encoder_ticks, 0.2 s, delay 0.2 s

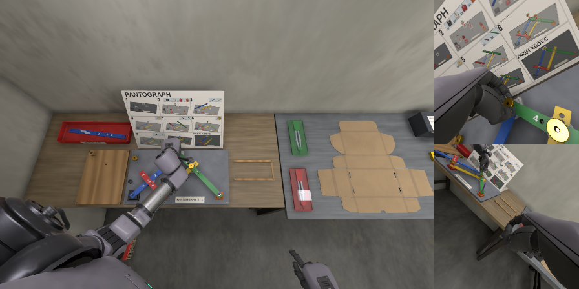R joints -38 27 131 41 -57 -34, 251 -270 166, 0 0 -100, 70 71 0, 0, tips 33 78 95, 26 110 121, 5 40 64, -11 37 59, -27 36 54. L joints -14 4 86 -29 -49 59, 366 365 47, -1 1 -100, -74 -68 0, 17, tips 16 -30 124, 22 -62 125, 5 -62 125, -12 -42 56, -28 -39 51. Torso joints 623. Base. Head 35 68. Camera 207 33 939, 31 22 -93, 57 -82 0
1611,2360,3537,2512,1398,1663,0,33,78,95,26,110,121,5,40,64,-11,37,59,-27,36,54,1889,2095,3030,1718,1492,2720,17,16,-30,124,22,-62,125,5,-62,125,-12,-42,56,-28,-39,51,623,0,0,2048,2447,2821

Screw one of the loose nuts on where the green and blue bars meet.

1611,2356,3538,2510,1397,1662,0,33,78,94,26,110,121,5,40,65,-11,37,59,-27,36,54,1850,2239,3109,2266,1604,1996,2,19,-61,112,21,-47,120,5,-48,119,-11,-41,57,-27,-39,51,623,0,0,2048,2446,2821
